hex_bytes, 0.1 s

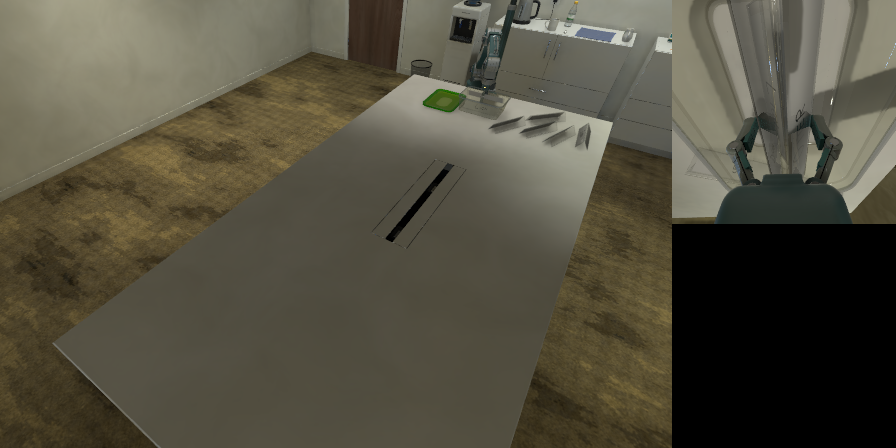R 843 979 2096, 1 100 0, 59 0 81, 57. Base. Camera 1044, 0 68 73, 100 0 0

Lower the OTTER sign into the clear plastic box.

80C7FC896800800800539800800800
